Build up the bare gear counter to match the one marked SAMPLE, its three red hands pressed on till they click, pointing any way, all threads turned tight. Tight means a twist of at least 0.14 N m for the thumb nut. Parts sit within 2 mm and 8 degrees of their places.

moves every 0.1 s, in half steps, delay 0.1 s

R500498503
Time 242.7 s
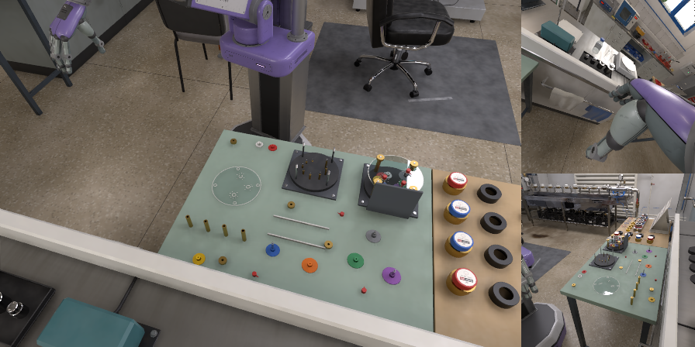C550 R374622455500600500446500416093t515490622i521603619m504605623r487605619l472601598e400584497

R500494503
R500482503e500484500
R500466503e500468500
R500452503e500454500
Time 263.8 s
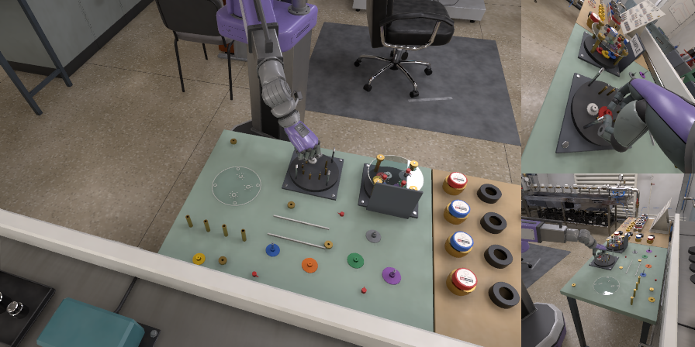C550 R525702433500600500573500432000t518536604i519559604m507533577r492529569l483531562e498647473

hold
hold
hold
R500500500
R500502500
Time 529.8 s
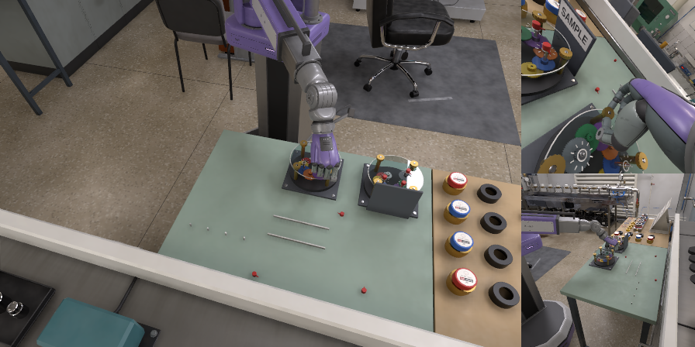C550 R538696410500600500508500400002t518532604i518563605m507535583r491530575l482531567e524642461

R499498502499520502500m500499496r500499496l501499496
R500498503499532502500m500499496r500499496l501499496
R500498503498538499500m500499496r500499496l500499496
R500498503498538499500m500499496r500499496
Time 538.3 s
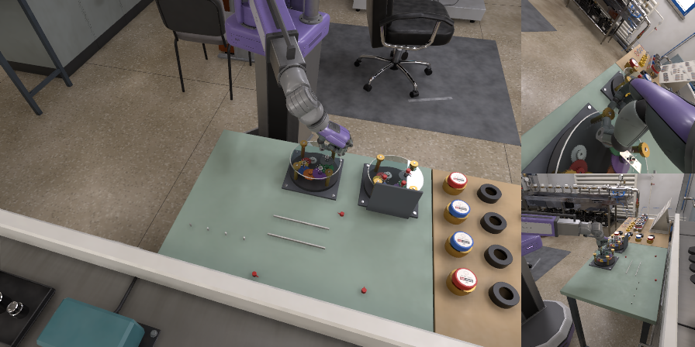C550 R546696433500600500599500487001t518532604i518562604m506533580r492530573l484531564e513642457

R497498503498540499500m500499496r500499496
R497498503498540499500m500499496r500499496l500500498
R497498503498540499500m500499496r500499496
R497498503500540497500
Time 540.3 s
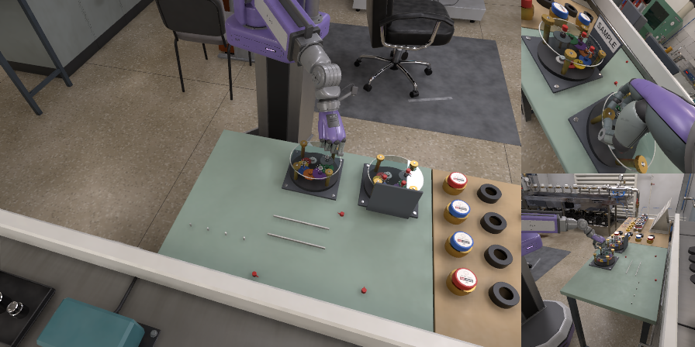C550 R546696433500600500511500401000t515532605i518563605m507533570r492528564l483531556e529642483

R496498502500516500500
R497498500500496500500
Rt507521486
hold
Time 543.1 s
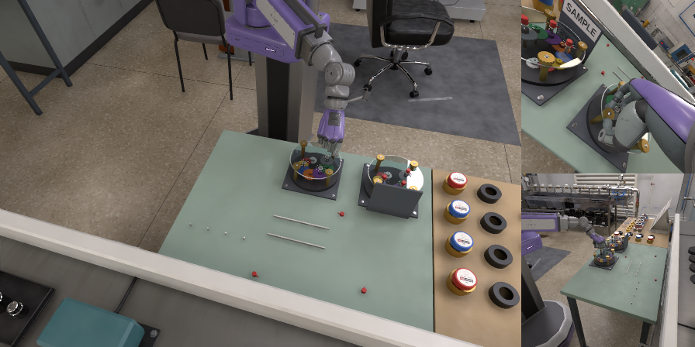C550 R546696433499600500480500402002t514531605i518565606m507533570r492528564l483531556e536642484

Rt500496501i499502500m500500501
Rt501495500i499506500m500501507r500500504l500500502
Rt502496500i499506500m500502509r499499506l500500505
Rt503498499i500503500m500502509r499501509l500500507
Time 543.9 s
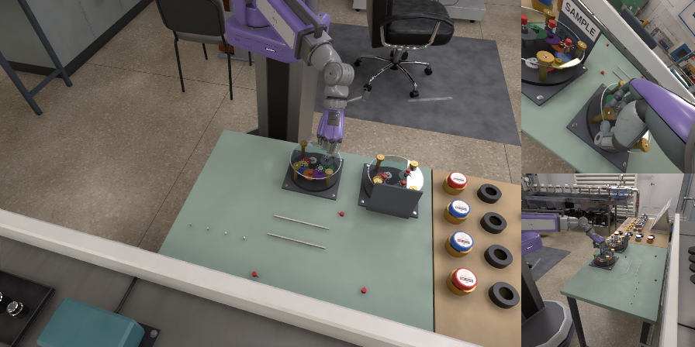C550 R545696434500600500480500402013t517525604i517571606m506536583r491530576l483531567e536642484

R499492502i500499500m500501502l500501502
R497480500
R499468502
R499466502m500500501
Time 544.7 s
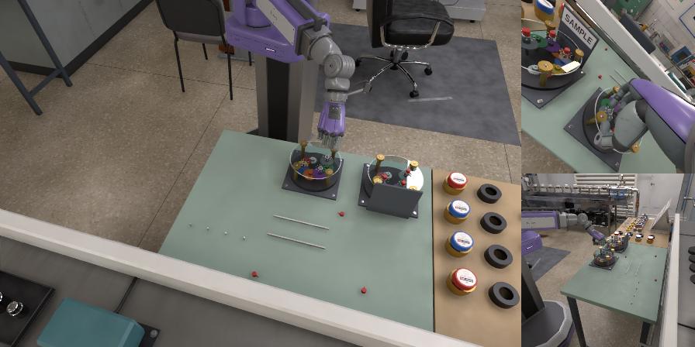C550 R545690434500600500484500401013t517525604i517570605m506536587r491532578l482532570e534637484

R476500509500418500500
R471498509500404500500
R471498509500400497500
R469498508500398497500
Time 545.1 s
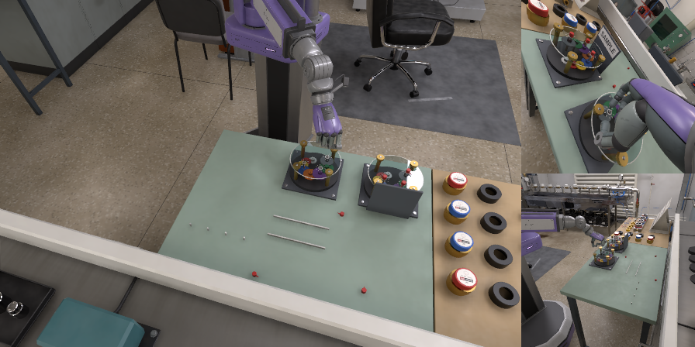C550 R541690435499600501534501406013t517525604i517570605m506536587r491532578l482532570e520636483

R469498508500396497500
R471496509501396498500
R471496509501396498500
R471498509501396498500
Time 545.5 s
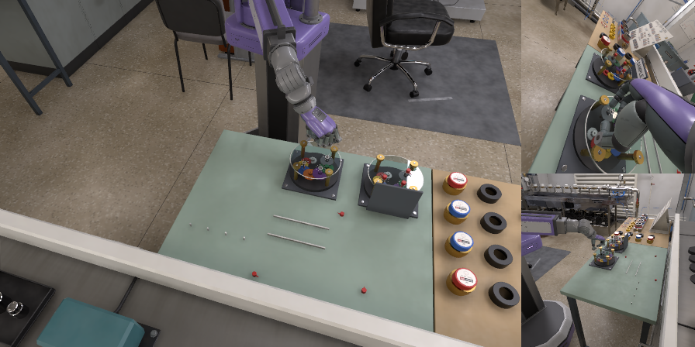C550 R536690437499600500587501450013t517525604i517570605m506536587r491532578l482532570e506637472

R471500509501396498500
R472500510503398500500
R471498509504398501500
R471498509504398501500
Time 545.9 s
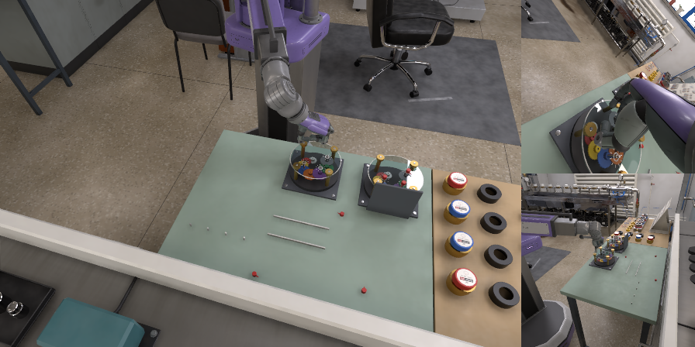C550 R530690438500600498598500518013t517525604i517570605m506536587r491532578l482532570e501637456

R472500510504402501500
R476512509503416503500
R482522508503438503500
R490530505502464501500
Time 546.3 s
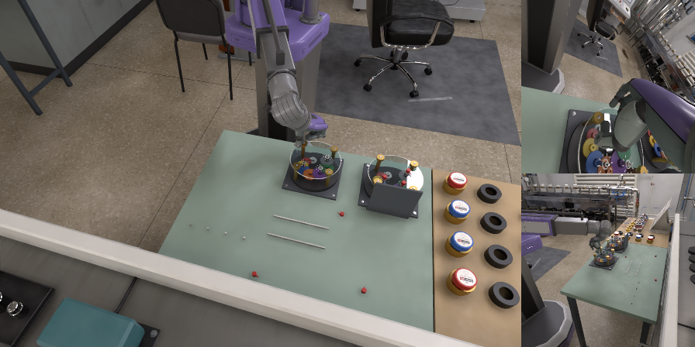C550 R525691440501600499567500575013t517525604i517570605m506536587r491532578l482532570e506638442

R495530503502484501500
R499518502
R499506502
hold
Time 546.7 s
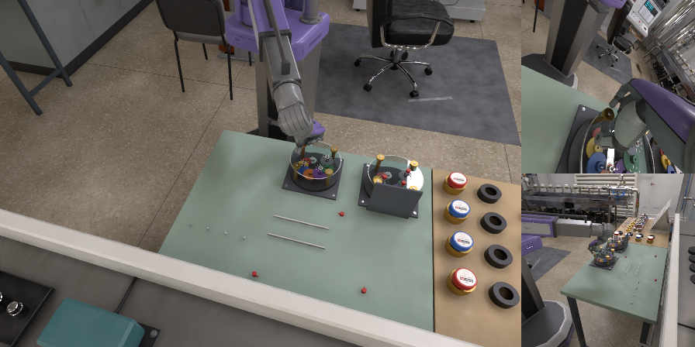C550 R524696440500600500554500584013t517525604i517570605m506536587r491532578l482532570e508643440

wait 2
Rt500504500i500496500
Rt501505500i501495500
hold
Ri501495499
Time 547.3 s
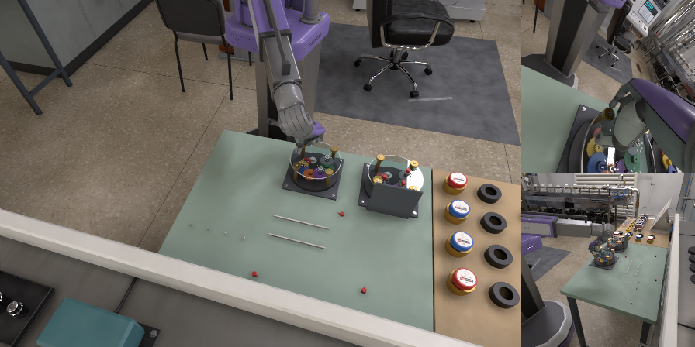C550 R524696440500600500554500584009t517528604i518567605m506536587r491532578l482532570e508643440

Rt500499500i501495499
Rt500497499i500499499
Rt500506496i501492496m500499498r500499498l500500499
R499498502t501515493i503485491m500498496r500499496l501499496
Rt502520490i504480486m500498496
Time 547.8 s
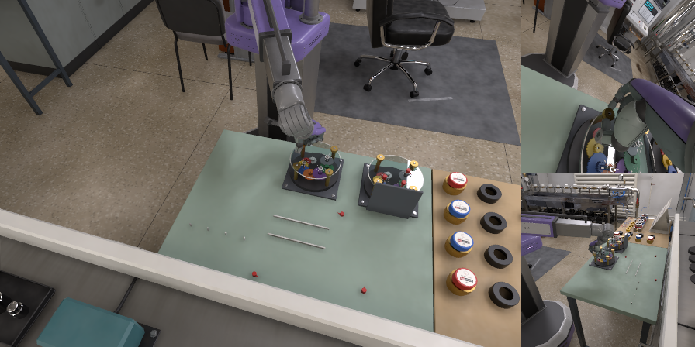C550 R524696440500600500554500584005t518530603i519563604m506536586r491531578l482532569e508643440

Ri503482487m500498496r500499496l502499496
Rt503522489i501481486m500498496r500499496l502500496
Rm501499496r500499496l501500496
R502500501500510500500m501499496r500499496l501499496
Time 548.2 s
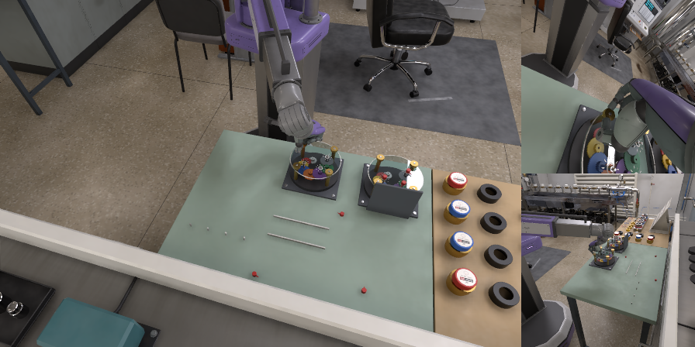C550 R523696440500600500554500584002t518531604i518562604m506533581r492530573l484531564e508642440

R500500500501524498500m500499496r500499496l500499496
R500500500501536498500m500499496r500499496
R500500500501542498500t502521487m500499496r500499496l500500498
R500500500501542498500m500499496r500500496l500501498
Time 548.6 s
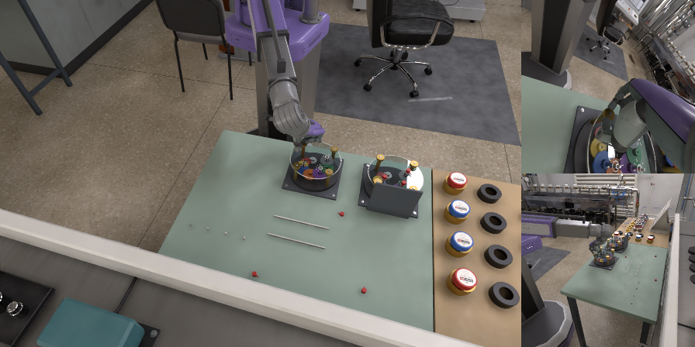C550 R523696440499600500567501574001t518531604i518562604m507532576r492529569l483530559e505642442

R500500500501542498500
R500500500501542498500m500500497r500500496
R499500502500542497500
R499500502500542497500
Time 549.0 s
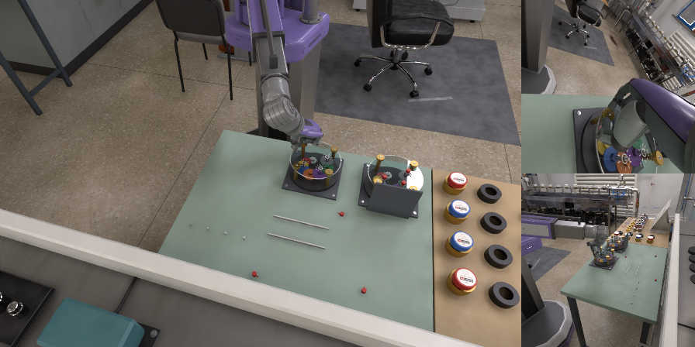C550 R523696440499600500586501552000t518531604i518562604m507532572r492529565l483531557e500642447

R500500500501542498500i505480486m500501498
R500500500501542498500
R500500500498542499500
R500500500498542499500
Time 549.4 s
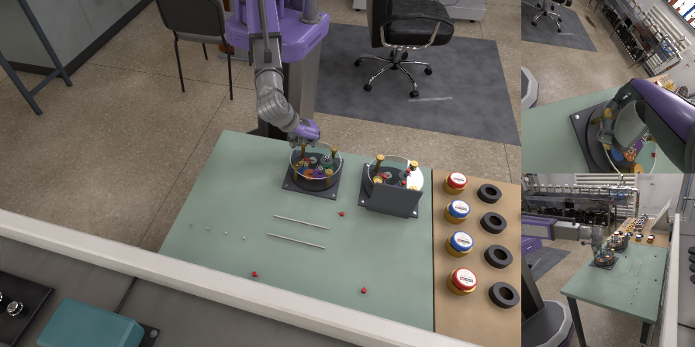C550 R523696440499600500597501526001t516531604i518562605m507532570r492528565l483531557e496642453

R498500499500542497500
R498500499500542497500
R498500499501544498500
R498500499501536498500
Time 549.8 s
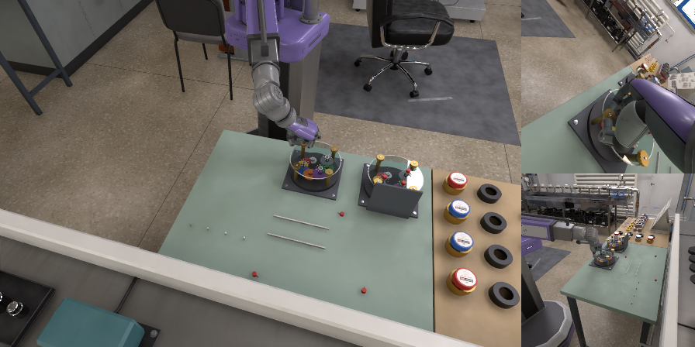C550 R523696440499600500600501498001t514532605i518562605m507532570r492528565l483531557e494642461

R498500499500526497500t507521486
R498500496498518499500
R498500499500516500500
R499500502500514500500
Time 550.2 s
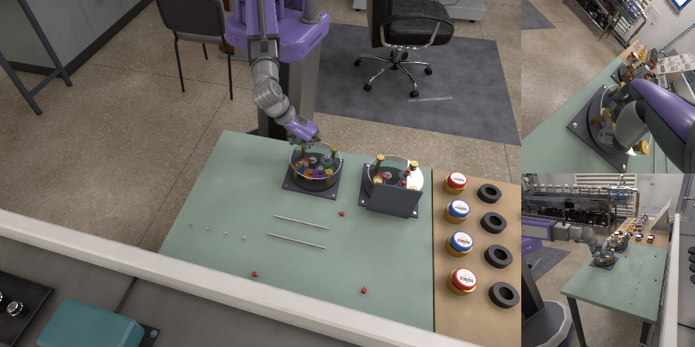C550 R523696440499600500598501481000t515532605i518562605m507532570r492528565l483531557e494642466

R497500503500514497500
R499500502500522497500t507521486i505480487
R497500503498532499500
R497500503498532499500
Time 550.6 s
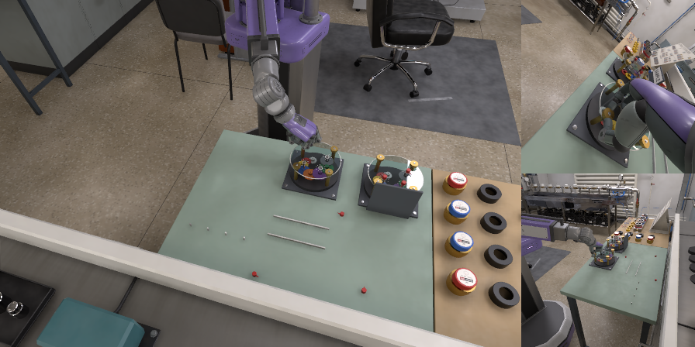C550 R523696440500600500595501469000t514532605i518562605m507532570r492528565l483531557e494642469

R499498502500500500500
hold
hold
hold
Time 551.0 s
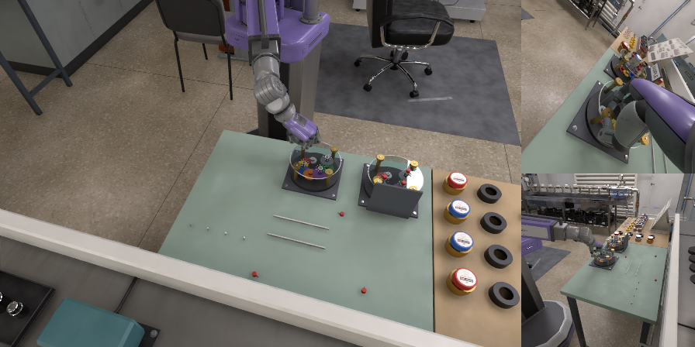C550 R523696440499600500594501466000t515532605i518562605m507532570r492528565l483531557e495641471

hold
R499500502498504499500
R497500503500516497500
R497502503500528497500
R497502503500536497500
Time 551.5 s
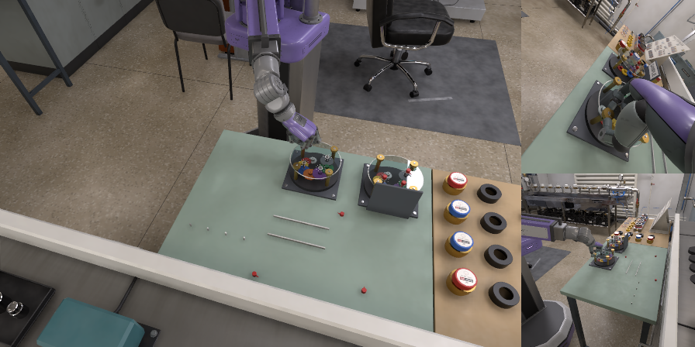C550 R523696440499600500592501460000t515532605i518562605m507532570r492528565l483531557e495641472

R497502503498536499500
R497502503498526499500
Rt509521485i505480487
hold
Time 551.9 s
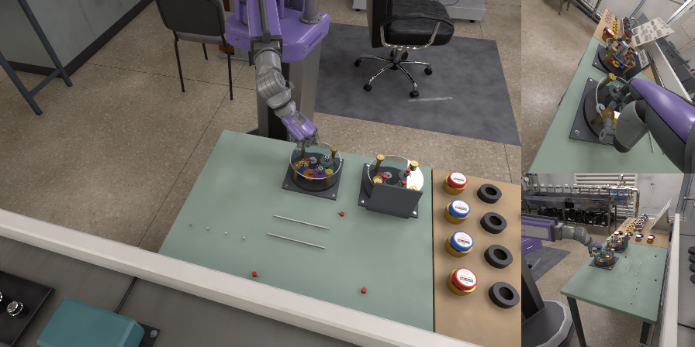C550 R523696440500600500583500444000t513532604i518562605m507532570r492528565l483531557e496641477

hold
R499498502500500500500
hold
hold
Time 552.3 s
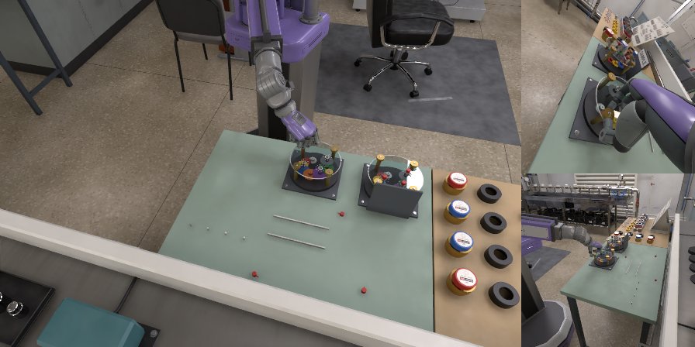C550 R523696440499600500583501444000t514532605i518562605m507532570r492528565l483531557e496641477

hold
R499498502500500500500i504481488
hold
hold
hold
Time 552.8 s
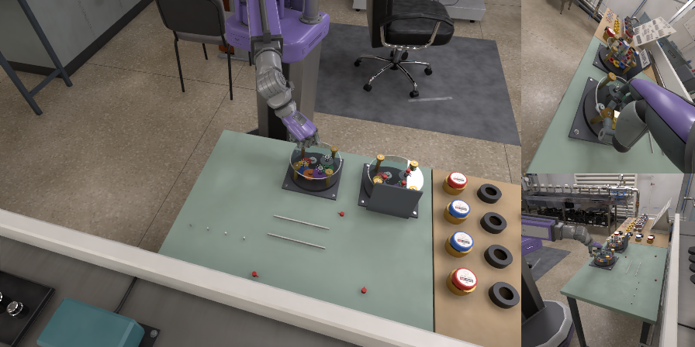C550 R523696440499600500583501445000t515532605i519562605m507532570r492528565l483531557e496641477

Rt507517490i502486492
R500500503500504497500t502505498i500496498r500500499
R497502503500506497500t500499500i500501500r500500499
Rr499500500
R499500502t500498500r499500500
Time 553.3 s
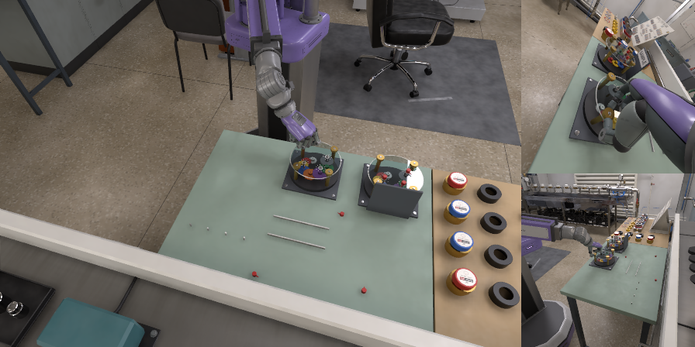C550 R523696440500600501582500443002t514532605i519564605m507532570r492528565l483531557e496641477

Ri500501500r500500499
Rt500496501i499503500r500500499
Rt501493500i499506500m500501506r500500503l500500502
Rt502495499m500502509r500500505l500499506
Rt502498499i499503500m500502509r500502509l500500510
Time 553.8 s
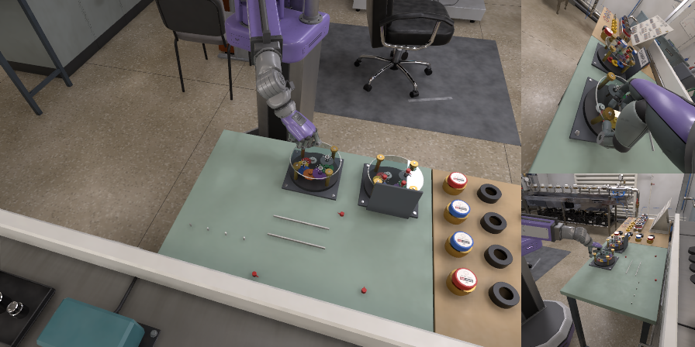C550 R523696440500600500582500443010t515526605i518569606m507533572r492528567l483531558e496642478

Rt502500499i499500500m499503509l500500505
Rm499502507l499502508
Rm499501506r500501503
R499496502m500501504r499501503l500501502
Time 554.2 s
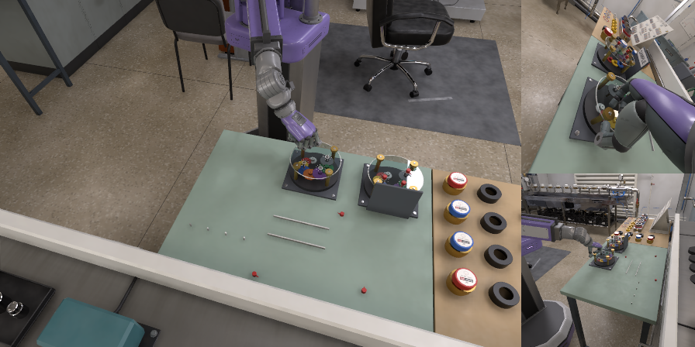C550 R523696440500600500582500443013t517525604i517570606m506536583r492530575l482531567e496642478

R499492502l500501502
R499480502
R500462497500502500500m500500501r500500501
R507436483500510500500
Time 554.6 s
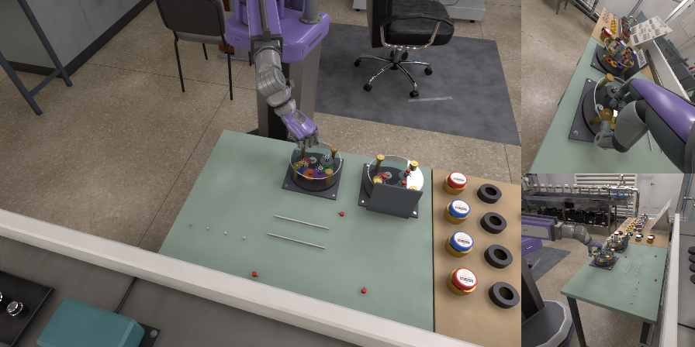C550 R523694440500600500582500443013t517525604i517570606m506536586r491531578l482532569e496640478

R519420458500524500500
R533434423500542500500
R547460395498556499500l500500501
R554484377498566499500
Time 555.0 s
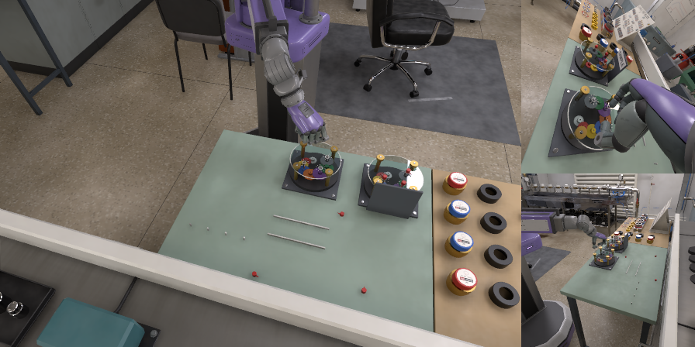C550 R527681429500600501568501427013t517525604i517570606m506536587r491531578l482533570e501630473

R557500372497570500500
R558524370497572500500
R557550374497568500500
R551580385497562500500
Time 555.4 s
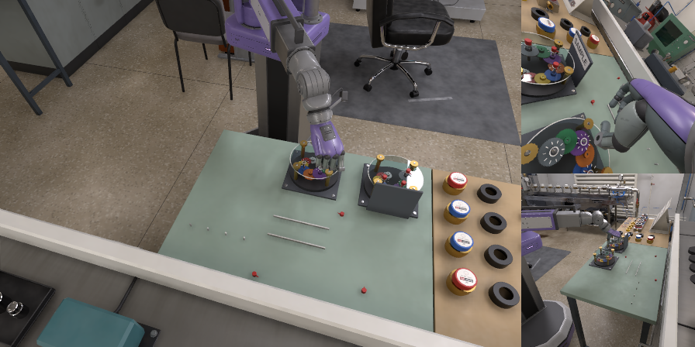C550 R539683404500600501527501404013t517525604i517570606m506536587r491531579l481532570e518630456

R541598405496552502500
R525606442496534502500
R512596474497516500500
R504572493
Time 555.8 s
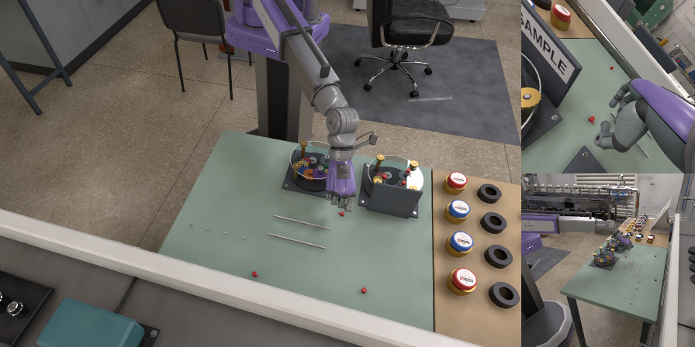C550 R546702387500600501497501400013t517525604i517570606m506536587r491531579l481532570e534645439

R500544500
R500520503
hold
hold
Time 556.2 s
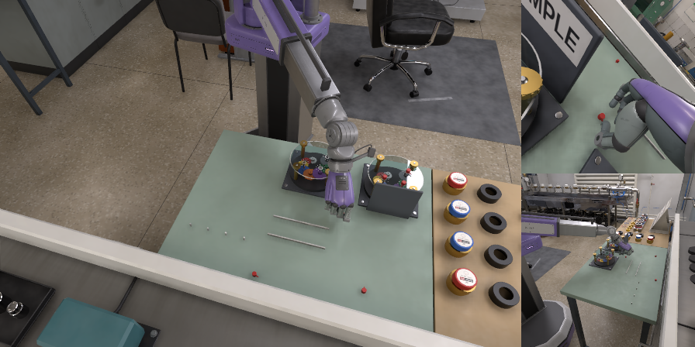C550 R547710386500600500496500400013t517525604i517570606m506536587r491531579l481532570e536654438

hold
R499500502t500502500i500498500
R499502502t501505500i501495499
R499508502i501495499
R499514502
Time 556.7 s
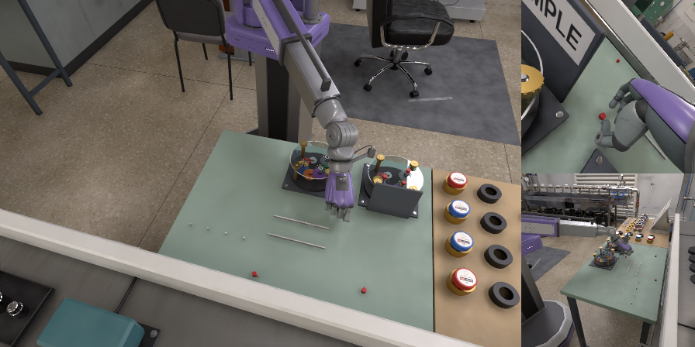C550 R547711386500600500496500400009t517528604i518567605m506536587r491531579l481532570e536655438

R500518503t500502500
R500518503t500499499i500498499r500500499l501500500
R499516502t500503498i501493497m500499497r500499497l501499498
R500512500t500501500i500499500m500501500r500500499l501500501
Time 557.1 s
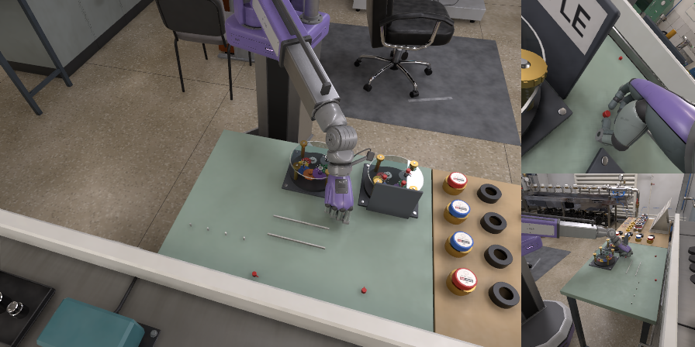C550 R547714387500600500496500400005t518530603i518564604m506536587r491531578l482532570e536658438

Rt500502500i500498500m500501500r500500499l500500501
Rt500499501i499504502m500501502r500501501
hold
Ri499504502
Ri499504502
Rt500503500i500498501
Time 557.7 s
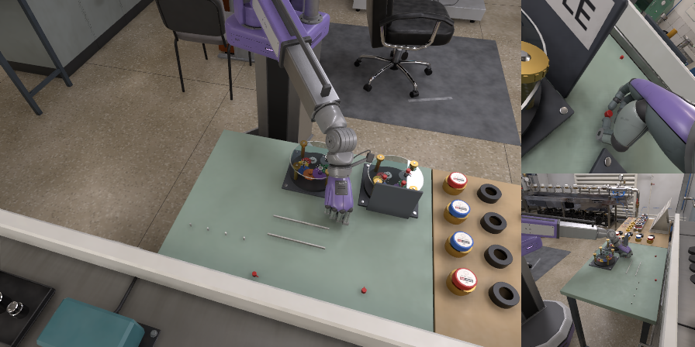C550 R547716386500600500496500400004t518531604i518563604m506537587r491532579l482532570e536659438

Rt500505500i501496500
hold
Rt500504500i501496499
Rt500499500i499500500
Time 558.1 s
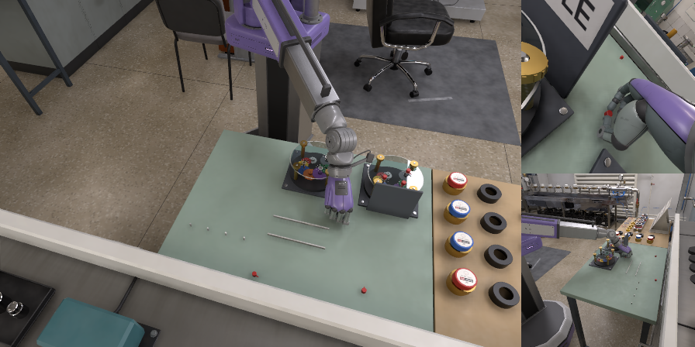C550 R547716386500600500496500400000t518535604i519560604m506537587r491532579l482532570e536659438

Rt500501499i500498499m500499498r500499497l501500499
Rm500498496r500499496l502499496
R497498503t500503499i500497499m500498496r500499496
R499494502m500498496r500499496l501499496
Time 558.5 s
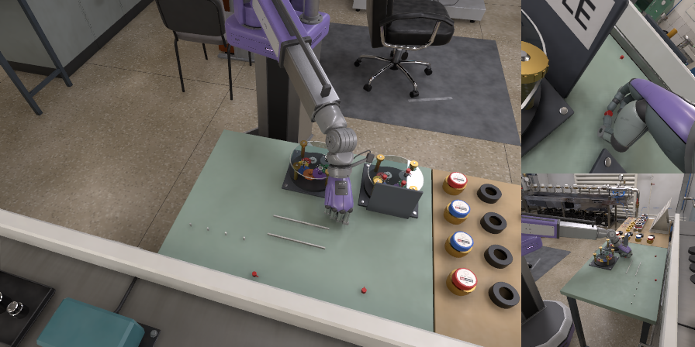C550 R547716386500600500496500400000t518535604i519559603m506535584r491531576l482531568e536659438

R499492502i500497499m500498496r500499496l501500497
R499484502i501496499m500498496r500499496l501500497
R499472502m500499496r500499496l501500497
R498446506m500499497r500499496
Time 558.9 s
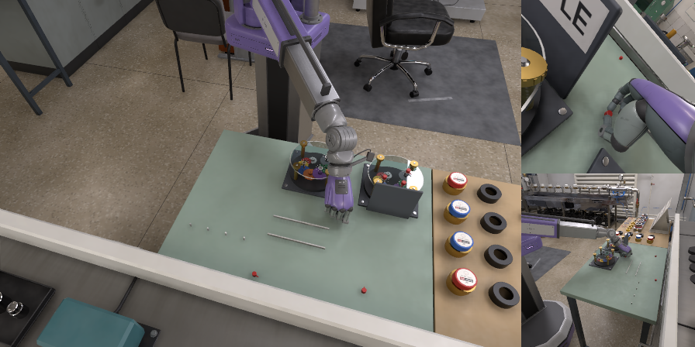C550 R547714386500600500496500400000t517536604i519558604m507533580r492530572l483531563e536658438

R497418516
R491398540500496500500t500502498m500500497r500500497
R485392575500490500500
R480408608500486500500
